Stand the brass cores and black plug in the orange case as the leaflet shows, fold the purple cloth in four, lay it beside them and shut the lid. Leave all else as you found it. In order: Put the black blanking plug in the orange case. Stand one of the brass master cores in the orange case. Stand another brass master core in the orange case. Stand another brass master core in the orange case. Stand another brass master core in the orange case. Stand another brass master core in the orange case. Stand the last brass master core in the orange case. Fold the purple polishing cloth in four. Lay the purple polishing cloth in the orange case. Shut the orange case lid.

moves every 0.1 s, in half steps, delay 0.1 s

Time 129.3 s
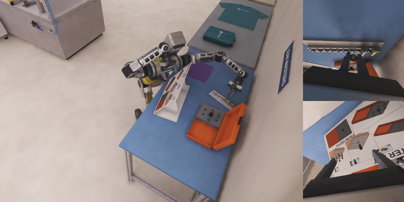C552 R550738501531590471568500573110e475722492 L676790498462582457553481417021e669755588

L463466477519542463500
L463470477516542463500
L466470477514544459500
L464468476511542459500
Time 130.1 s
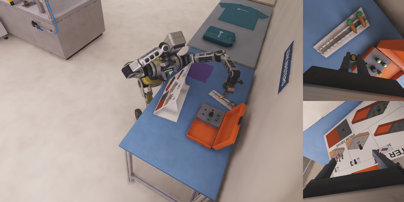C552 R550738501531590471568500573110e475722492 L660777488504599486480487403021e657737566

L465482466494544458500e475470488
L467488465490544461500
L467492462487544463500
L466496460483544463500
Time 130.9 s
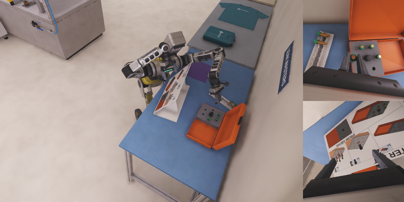C552 R550738501531590471568500573110e475723492 L645773471538576447420498440021e653731566

L473522467474534479500
L485534481485520488500e509512503
L494536494
L497522499498502501500
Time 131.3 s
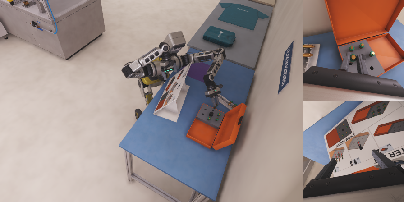C552 R550738501531590471568500573110e475723492 L641779466535566433411500454021e656734566

hold
L501500502500500500500
hold
hold
hold
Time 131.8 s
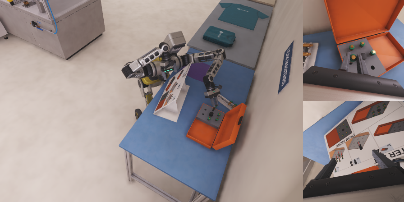C552 R550738501531590471568500573110e475723492 L641780466534565432411500455021e656735566

L500510500499500498500
L500520500
L500524500497500499500
L500522500
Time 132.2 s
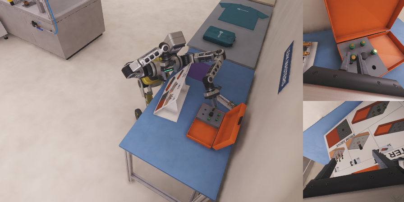C552 R550738501531590471568500573110e475723492 L641784466535564432411500455021e657736566

L500524500
L500526500
L500522500
L500514500500500500510
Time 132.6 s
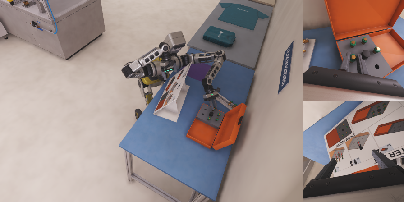C552 R550738501531590471568500573110e475723492 L641789466535564431411500455021e658738565

L500506500500500500509
L500502500
hold
L500496500
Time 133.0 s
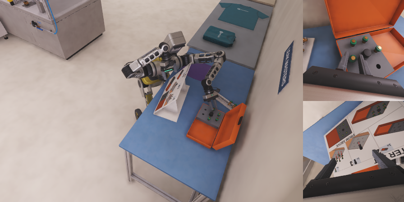C552 R550738501531590471568500573110e475723492 L641790466535564431411500455030e658739564

L500476500
L504456502503496501500e491476508
L518450512513484508500e486470507
L530456523522474519500e485474503
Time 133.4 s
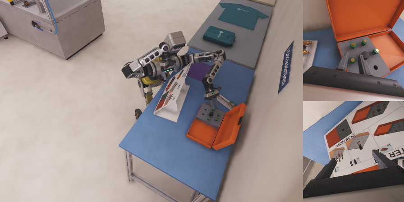C552 R550738501531590471568500573110e475723492 L643782467537568436413500450030e656735566

L538470532528466527500
L541482535528462532500
L541488535526460535500
L542490534523460538500
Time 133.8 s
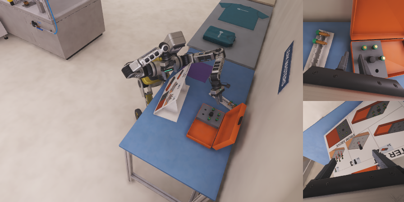C552 R550738501531590471568500573110e475723492 L652777475532587462432493427030e654733565

L542492534520460537500
L542494534517458539500
L543498531512458540500
L543502529508458540500
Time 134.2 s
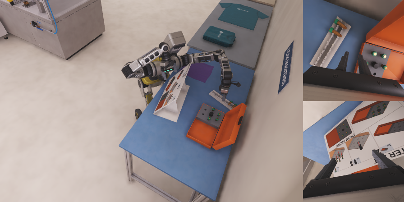C552 R550738501531590471568500573110e474723492 L662776483509598482465487407030e655735563

L544510526505456540500
L543514524502456539500
L542516523498458540500
L543516522494458538500
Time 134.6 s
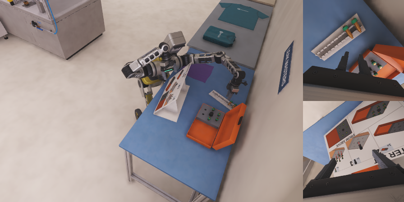C552 R550738501531590471568500573110e474723492 L672779488484597481502481402030e659741565

L543518522493456536500
L541518521488456537500
L541518521486456536500
L542516523485456534500
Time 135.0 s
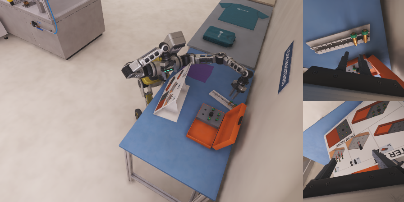C552 R550738501531590471568500573110e474723492 L680782492469589467536479409030e665749573

L541520521482456534500
L537524519481460529500
L523532513488474518500
L508536504494490506500e506514523
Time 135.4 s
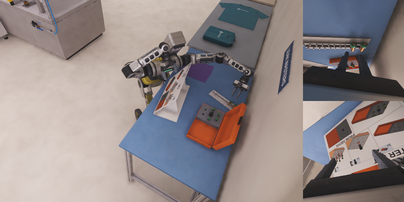C552 R550738502531590471568500573110e474723492 L687789496463576447565480427030e669757586

L500524500
hold
L500500500500500500500
L500500500
L499504498
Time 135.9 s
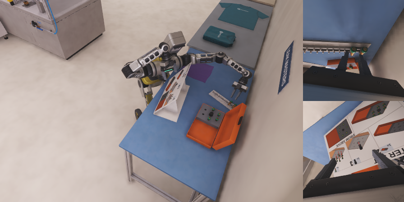C552 R550738501531590471568500573110e475723492 L687791496464576446565479427030e669757587

L497522492
L494540484
L494538484
L497526488
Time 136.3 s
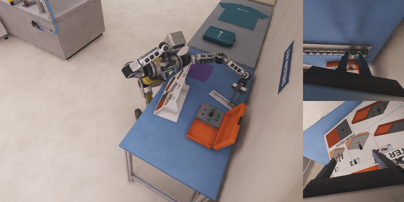C552 R550738501531590471568500573110e475723492 L686797494463576446565480427030e670759585

L497516492
L499508496499500498471
L499504498
hold
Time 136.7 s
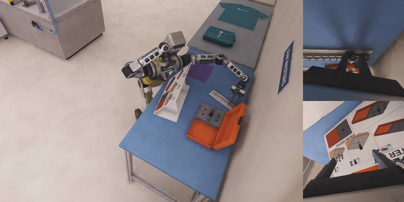C552 R550738501531590471568500573110e475723492 L686800493464576446565479427021e670760585

hold
L500498500
L500482500
L496460498502502499500
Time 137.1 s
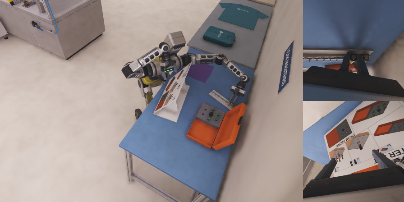C552 R550738501531590471568500573110e475723492 L686799493464576446565479427021e670759585

L479452490509516489500
L460454483516532477500
L448462477518542469500
L444470477518544466500
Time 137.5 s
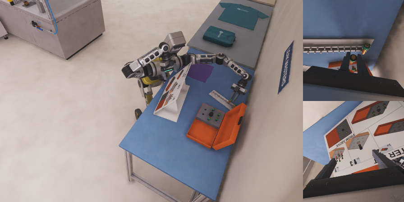C552 R550738501531590471568500573110e475723492 L679788489467586461544478413021e666752575

L444472477515544466500
L446472476513544465500
L446472476510542464500e466456460
L443472476506542462500
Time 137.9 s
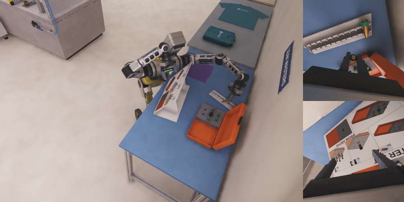C552 R550738501531590471568500573110e475723492 L668783485480595478512481403021e660743564

L443472476503542462500
L443474476500542461500
L443476473499544462500
L444478470494544463500
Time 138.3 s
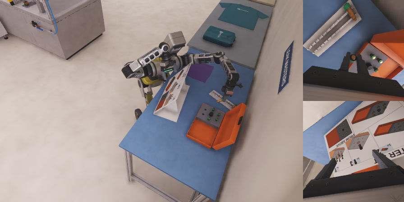C552 R550738501531590471568500573110e475723492 L654777479506598483470486406021e653735559

L444484467490542463500
L443488466488544465500
L444492463487544466500
L446496462483544468500
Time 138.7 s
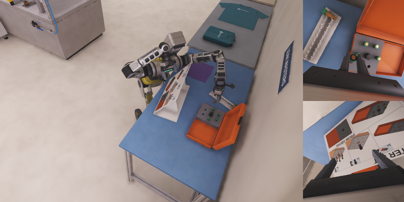C552 R550738501531590471568500573110e475723492 L643774472523593472441491420021e648730557

L443496461478544471500
L443496461475544473500e491488501
L444496460473544475500
L444498460472542476500
